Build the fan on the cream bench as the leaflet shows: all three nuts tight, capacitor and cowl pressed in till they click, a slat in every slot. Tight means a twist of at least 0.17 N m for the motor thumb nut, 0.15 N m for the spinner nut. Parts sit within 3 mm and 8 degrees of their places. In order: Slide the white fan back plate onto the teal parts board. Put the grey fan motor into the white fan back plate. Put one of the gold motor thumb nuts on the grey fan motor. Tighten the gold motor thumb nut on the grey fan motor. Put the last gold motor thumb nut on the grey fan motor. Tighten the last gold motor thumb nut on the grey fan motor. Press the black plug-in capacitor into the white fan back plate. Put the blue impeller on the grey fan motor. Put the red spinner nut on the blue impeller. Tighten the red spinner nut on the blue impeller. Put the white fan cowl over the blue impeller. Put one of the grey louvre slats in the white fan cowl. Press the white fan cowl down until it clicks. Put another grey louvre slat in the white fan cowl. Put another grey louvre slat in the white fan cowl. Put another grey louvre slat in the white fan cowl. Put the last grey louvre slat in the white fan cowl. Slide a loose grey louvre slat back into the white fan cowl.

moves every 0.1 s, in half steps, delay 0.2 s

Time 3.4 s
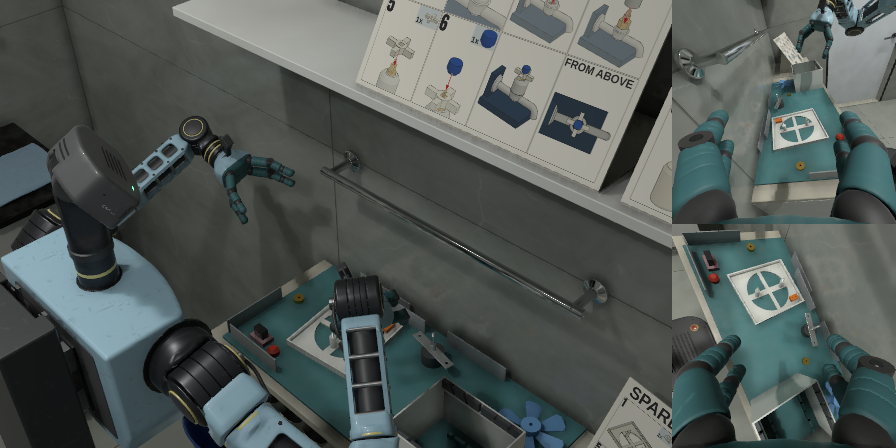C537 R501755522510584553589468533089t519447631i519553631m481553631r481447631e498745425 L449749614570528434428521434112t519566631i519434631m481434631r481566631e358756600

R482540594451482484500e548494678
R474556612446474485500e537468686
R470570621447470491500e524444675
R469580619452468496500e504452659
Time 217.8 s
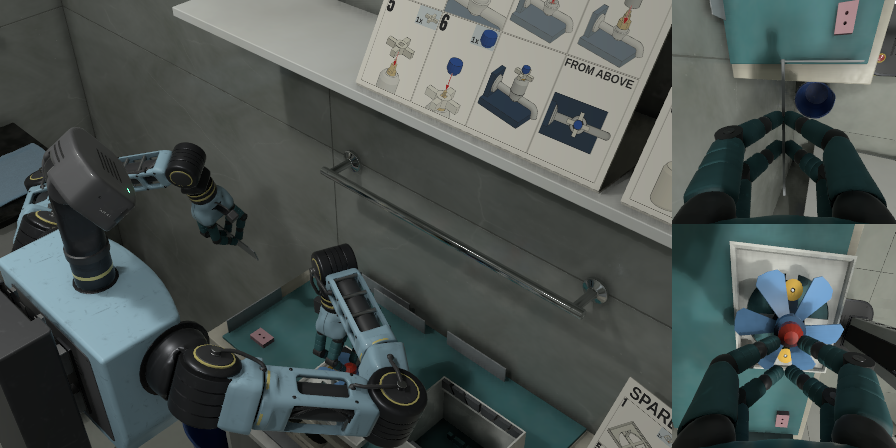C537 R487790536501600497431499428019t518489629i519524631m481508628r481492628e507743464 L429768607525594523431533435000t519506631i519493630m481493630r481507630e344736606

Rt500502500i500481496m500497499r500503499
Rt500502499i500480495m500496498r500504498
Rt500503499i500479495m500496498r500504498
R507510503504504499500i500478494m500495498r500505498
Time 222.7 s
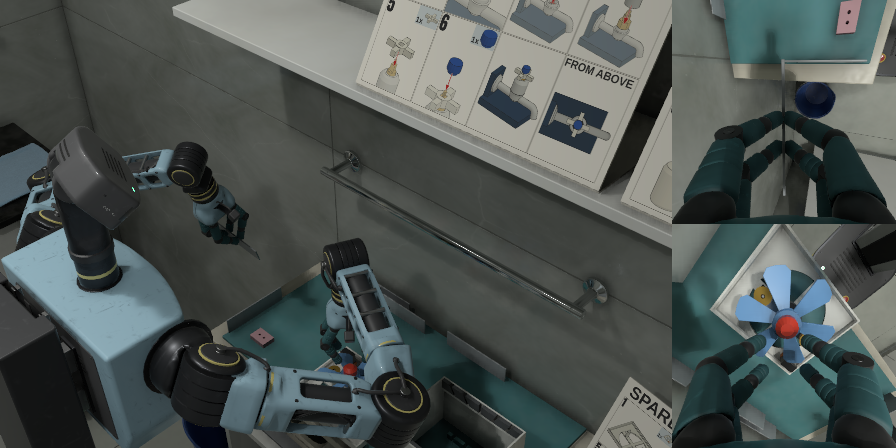C537 R491785535500600500402500482035t519474631i519525631m481526631r481474631e508743461 L430768607524594523431533435000t519506631i519493630m481493630r481507630e344736606

R481502478498378500500
R481502478498378500500
R484502481500390500500
R489506486500424500500
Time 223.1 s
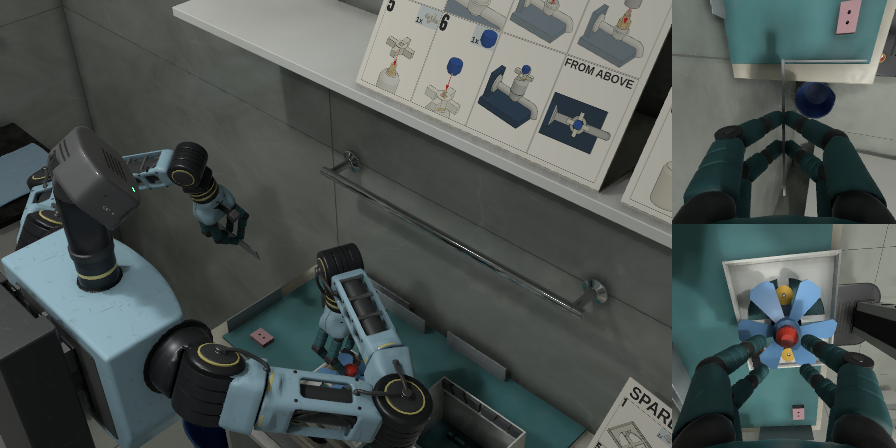C537 R488785532500600500436500423035t519474631i519525631m481526631r481474631e508741458 L430768607524594523431533435000t519506631i519493630m481493630r481507630e344736606

R494510491
R497514495
R498516498
R500514498
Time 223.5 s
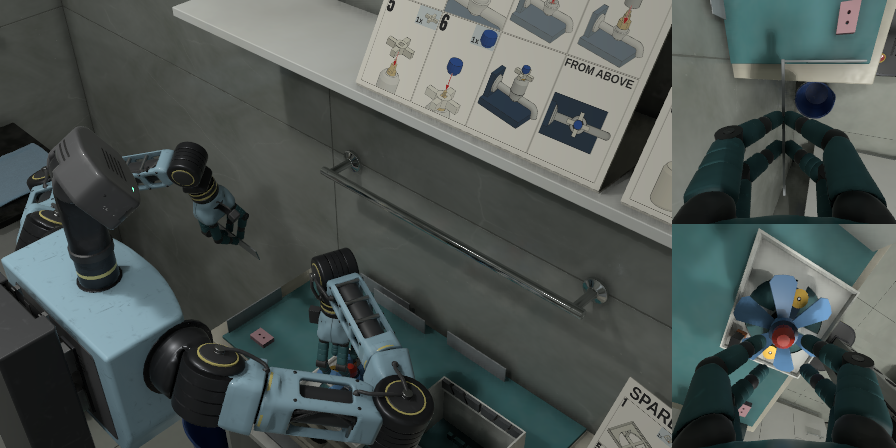C537 R486787530500600500472500404035t519474631i519525631m481526631r481474631e508741457 L430768607524594523431533435000t519506631i519493630m481493630r481507630e344736606

R500512498
hold
hold
hold
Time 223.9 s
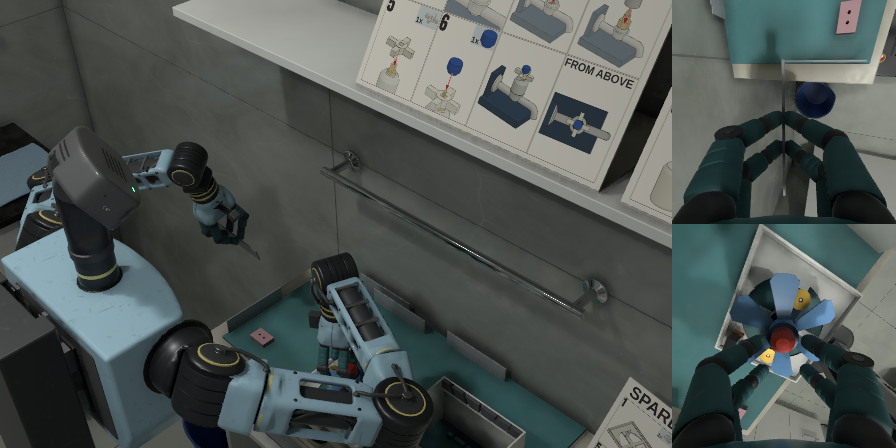C537 R486789530500600499473499404035t519474631i519525631m481526631r481474631e508741457 L430768607524594523431533435000t519506631i519493630m481493630r481507630e344736606

hold
R498498500t500509500i500491500m500492500r500508500
R498498500502498502500t500504499i500494499m500495499r500505499
Rt500514495i500479493m500480493r500520493
Rt500505500i500495500m500496500r500504500
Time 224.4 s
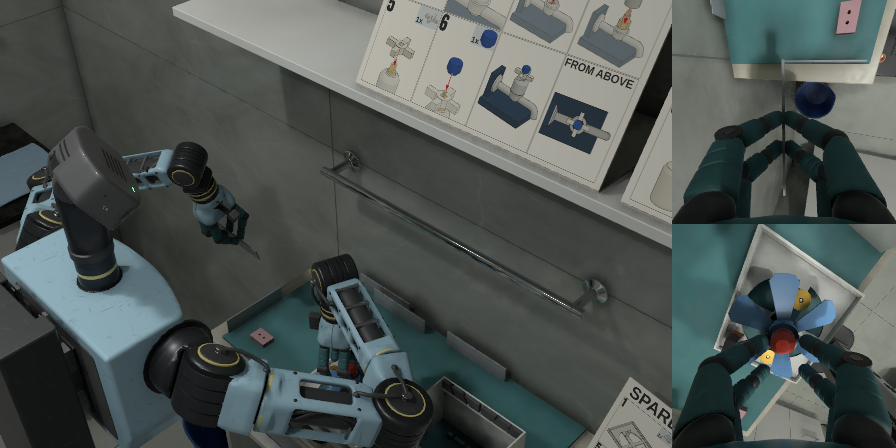C537 R486789530500600500473500404025t519479631i519520631m481521631r481479631e508741457 L430768607524594523431533435000t519506631i519493630m481493630r481507630e344736606

R498498498500500500500t500498501i500501501m500499502r500501502
Rm500502503r500498503
R498500498t500510496i500483493m500488495r500512495
Rt500523490i500467482m500471483r500529483
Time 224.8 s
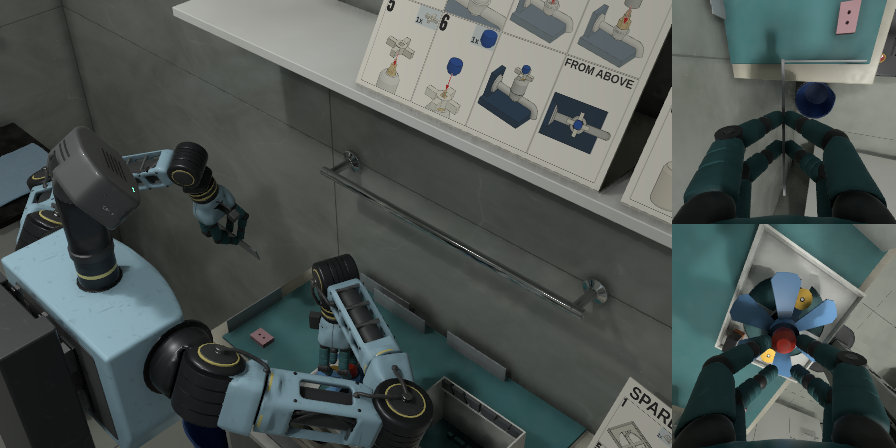C537 R486789530499600500474500404025t519479631i519520632m481516631r481484631e508741457 L430768607524594523431533435000t519506631i519493630m481493630r481507630e344736606

Rt500530484i500457471m500463473r500537473
Rt500528485m500472479r500528479
R500500498t500528485i500458471m500472479r500528479
R500502498t500526487i500460474m500474482r500526482
R500504500500508500500t500521491i500467482m500481489r500519489
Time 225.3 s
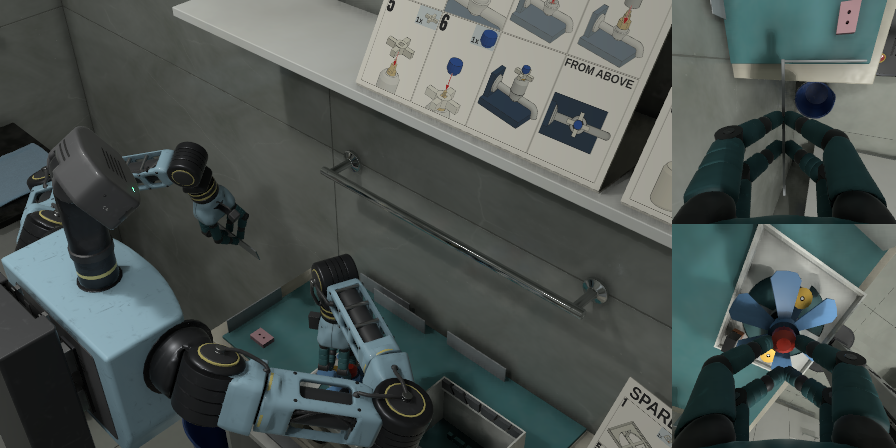C537 R486789530499600500474500404018t519483630i519517630m481505626r481495626e508742457 L430768607524594523431533435000t519506631i519493630m481493630r481507630e344736606

R502502502500524500500t500515495i500475489m500489495r500511495
R503502503500538500500t500514495i500476489
R503502505500546500500t500517493i500471486m500485491r500515491
R505502505500548500500t500521491i500468483m500481488r500519488 Lt500487494m500521488
R507502505500550500500t501523489i500464479m500477485r500523485
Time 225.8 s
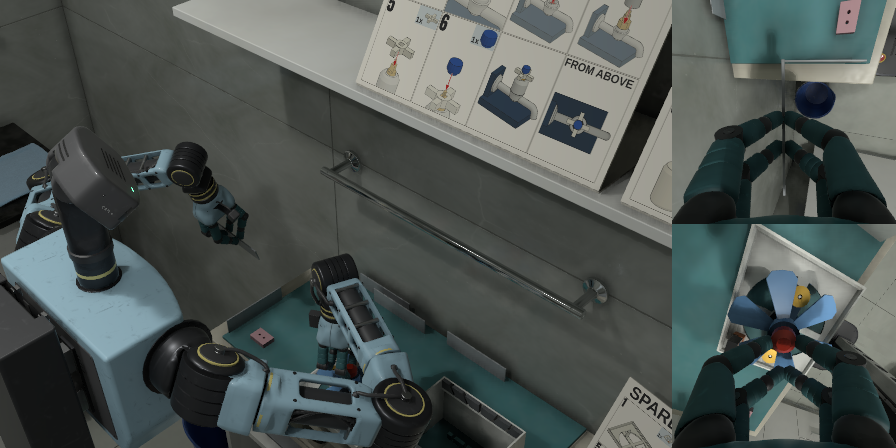C537 R486789531499600500461500408019t518482630i519517630m481506627r481495627e508742458 L430768607524594523431533435000t519506631i519493630m481493630r481507630e344736606

R507502503502542500500t501526487i500461475m500474481r500526481
Rt501528485i500458471m500471478r500529478
hold
R500502498500506500500
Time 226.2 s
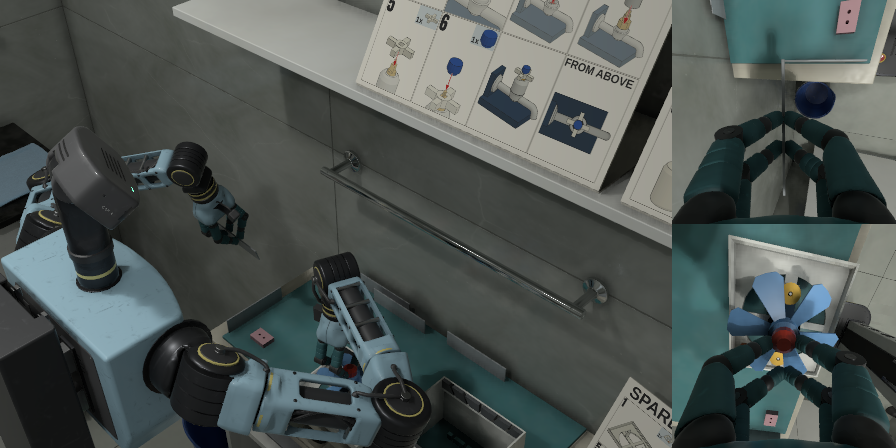C537 R487789532499600500440500420018t518483630i519517630m481505627r481495627e508743458 L430768607524594523431533435000t519506631i519493630m481493630r481507630e344736606

hold
hold
R500500498t501522490i500466481m500477485r500522485
R500498498t500508498i500487496m500492496r500508496
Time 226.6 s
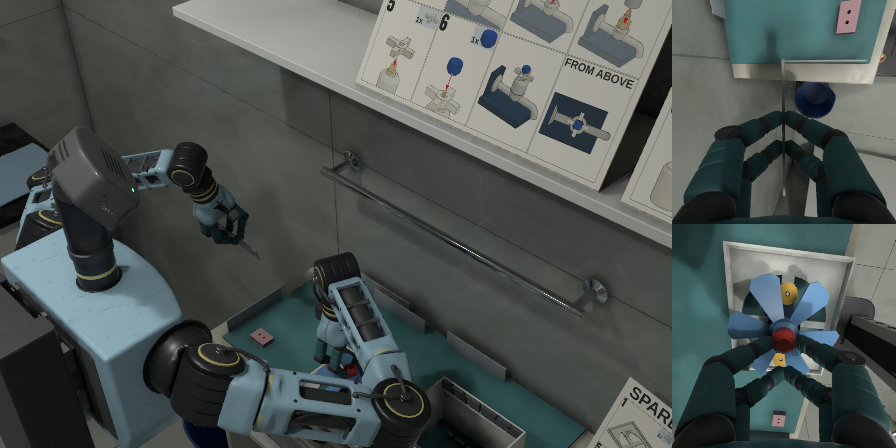C537 R487789532499600500437500422018t518483629i519517630m481505627r481495627e508743458 L430768607524594523431533435000t519506631i519493630m481493630r481507630e344736606

Rt500499500i500501500m500501500r500499500
R500498498t500497500i500503500m500503500r500497500
Rt500495500i500505500m500504500r500496500
Rt501492500i500507499m500513502r500487502
Rt501494501i500505500m500514503r500485503
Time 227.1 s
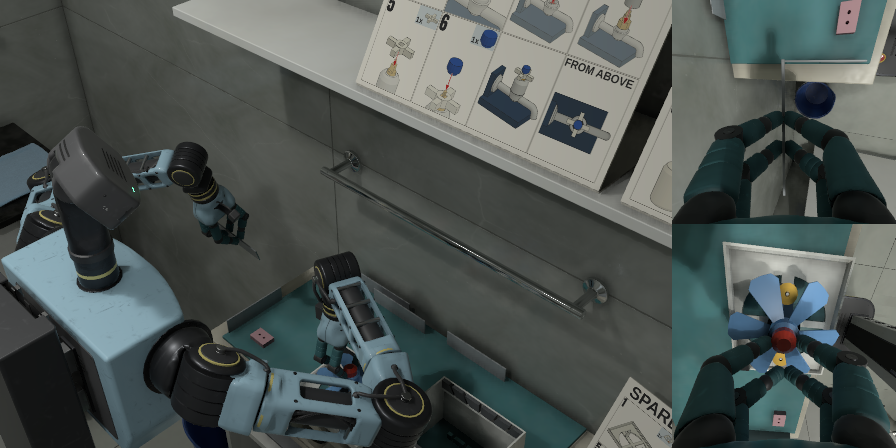C537 R487789532499600500437500423024t518480630i519520631m481508627r481492627e508743458 L430768607524594523431533435000t519506631i519493630m481493630r481507630e344736606

Rt500498501m500513503r500487503
Rm500508502r500492502
Rt500501500m500505501r500495501
R500492498t500502500i500496500m500497500r500503500
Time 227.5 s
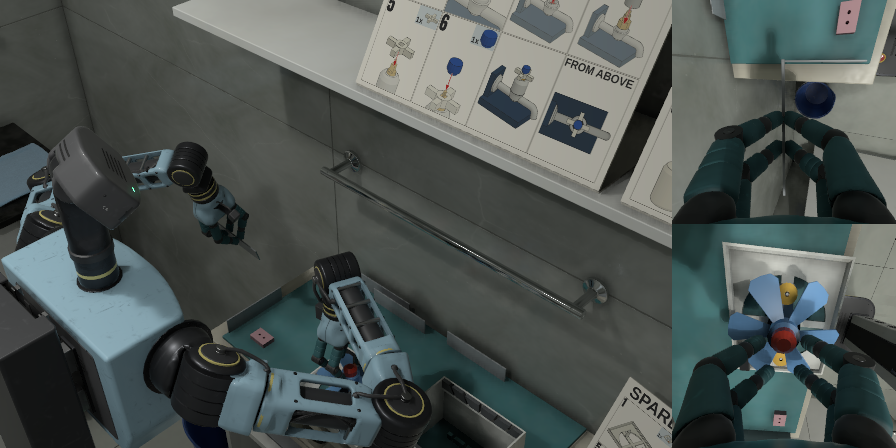C537 R487789532499600500437500423035t518474631i519525631m481522630r481478630e508743458 L430768607524594523431533435000t519506631i519493630m481493630r481507630e344736606

R500480498t500512497i500482495m500482495r500518495
R503466495502500498500t500506499i500492498m500492498r500508498
R512452489505502493500t500499501i500503501m500504501r500496501
R534448476513504485500m500510503r500490503
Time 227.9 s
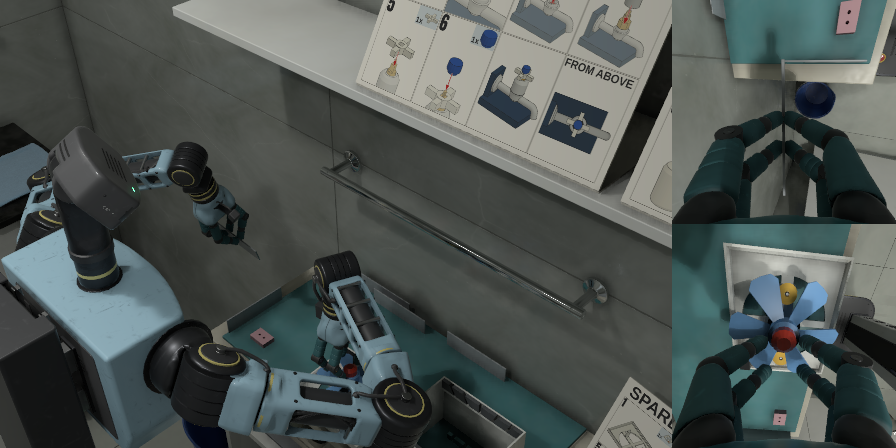C537 R487788532499600500437500423020t518481630i519517629m481515629r481485629e508742458 L430768607524594523431533435000t519506631i519493630m481493630r481507630e344736606

R565452459521506473500
R592460443523510472500
R612466432518512480500
R623474428503514497500
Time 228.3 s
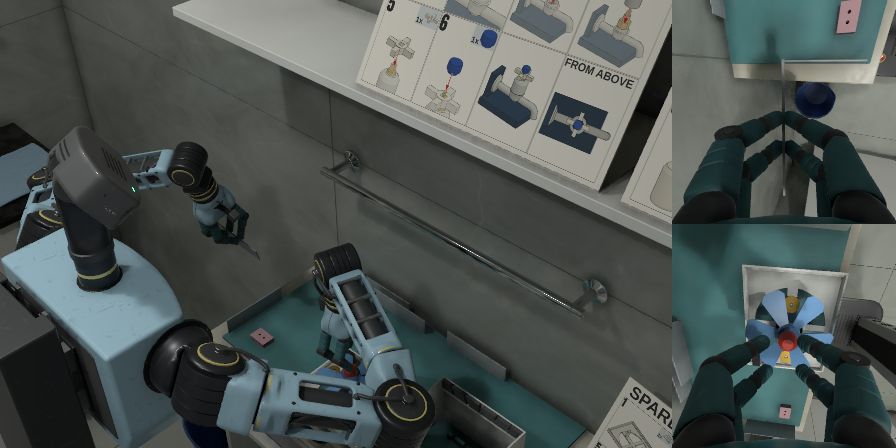C537 R494780528509599508435512425029t518477631i519522631m481522631r481478631e509737448 L430768607524594522431533435000t519506631i519493630m481493630r481507630e344736606

R632482428485514518500
R633488427478512529500
R633492427481508527500
R628494429487504517500
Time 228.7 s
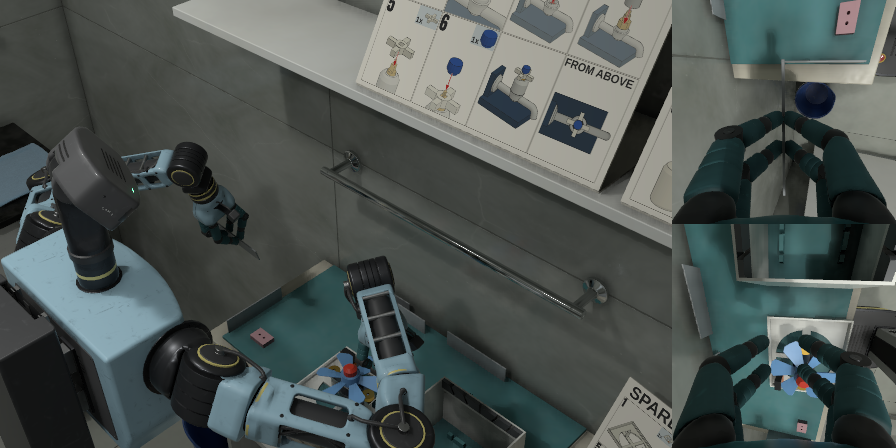C537 R515776517510599508430512430029t518477631i519523631m481523631r481477631e507732437 L430768607524594523431533435000t519506631i519493630m481493630r481507630e344736606

R620498432
R605502440
R590506451
R570510464
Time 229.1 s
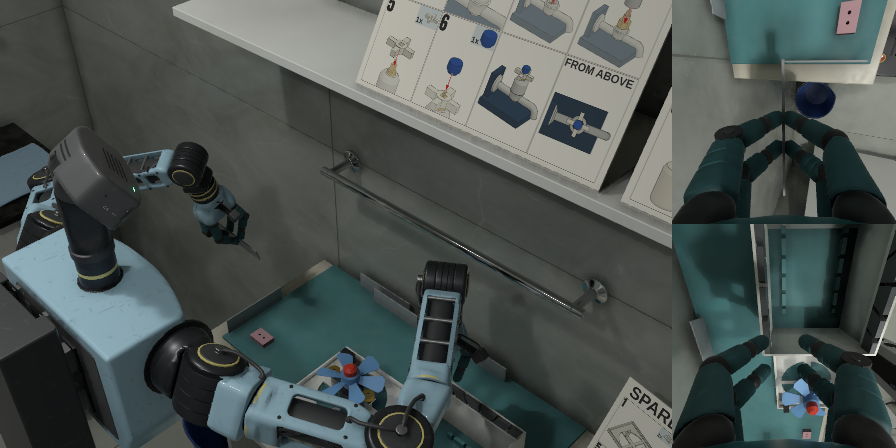C537 R536775505499600501427500431029t518477631i519523631m481523631r481477631e507731435 L430768607524594523431533435000t519506631i519493630m481493630r481507630e344736606

R546516476
R526516486
hold
hold
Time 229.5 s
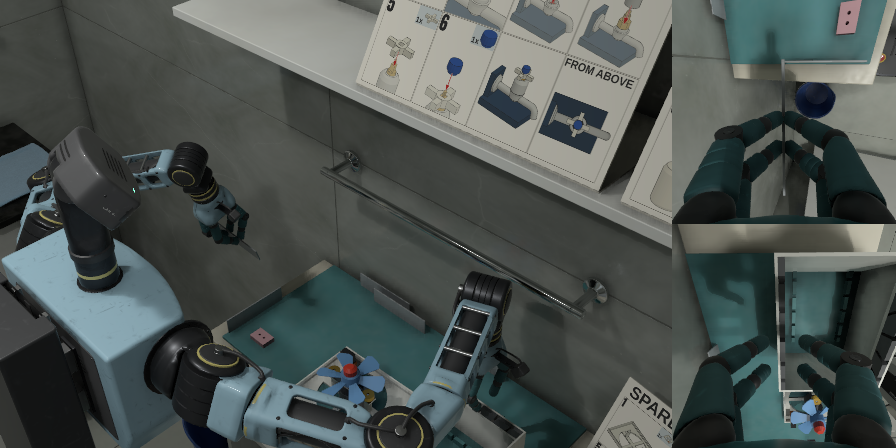C537 R547777500499600500427499431029t518477631i519523631m481523631r481477631e507731435 L430768607524594523431533435000t519506631i519493630m481493630r481507630e344736606

hold
hold
hold
hold
R498506498
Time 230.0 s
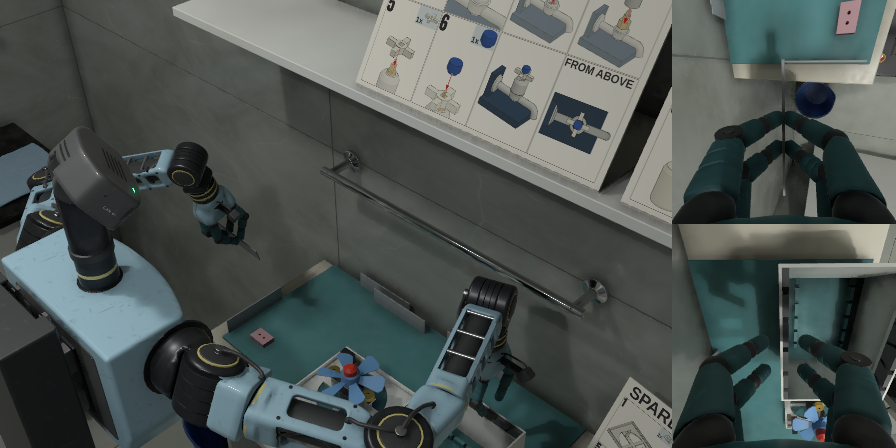C537 R548778499500600500427500431029t518477631i519523631m481523631r481477631e507731435 L430768607524594523431533435000t519506631i519493630m481493630r481507630e344736606

R497514497
R497524497500502500500
R499530496
R500530498
R498526498
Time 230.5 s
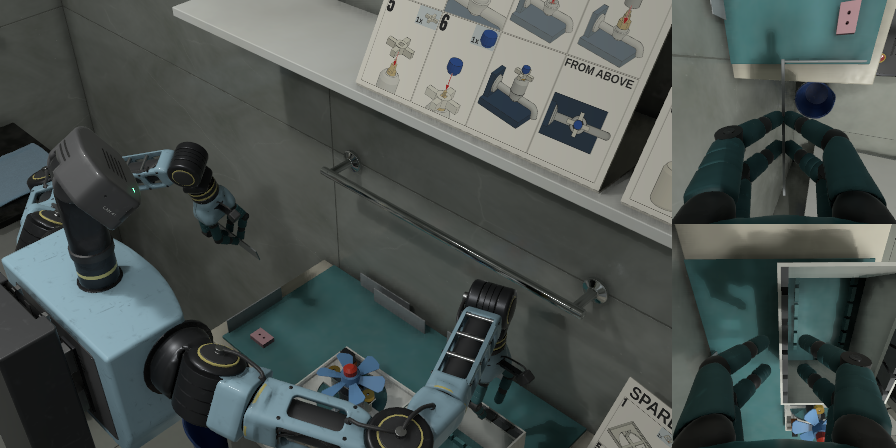C537 R548781499500600500427500432029t518477631i519523631m481523631r481477631e507732434 L430768607524594523431533435000t519506631i519493630m481493630r481507630e344736606

hold
hold
hold
hold
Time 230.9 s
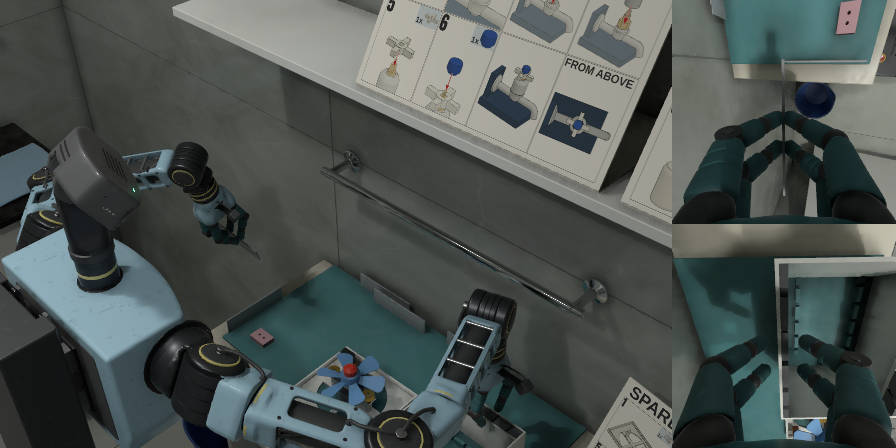C537 R548785499499600500427500432029t518477631i519523631m481523631r481477631e507732434 L430768607524594523431533435000t519506631i519493630m481493630r481507630e344736606

Rt500505500i500495500m500495500r500505500
hold
Rt500506500i500495500m500495500r500505500
Rt500506500i500495500m500495500r500505500
Rt500506500i500495500m500495500r500505500
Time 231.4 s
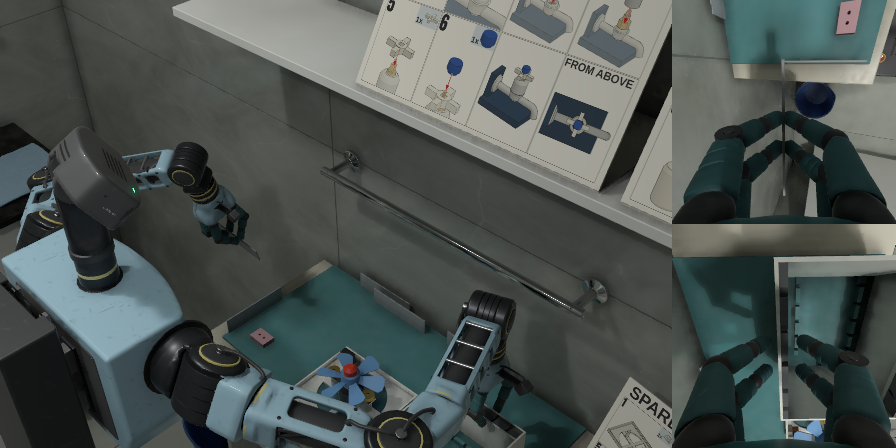C537 R548785499500600500427500432021t518482631i519519631m481519631r481481631e507732434 L430768607524594523431533435000t519506631i519493630m481493630r481507630e344736606

Rt500506500i500495500m500495500r500505500
Rt500506500i500495500m500495500r500505500
Rt500500499i500495500m500495500r500505500
Rt500499499i500495500m500495500r500505500
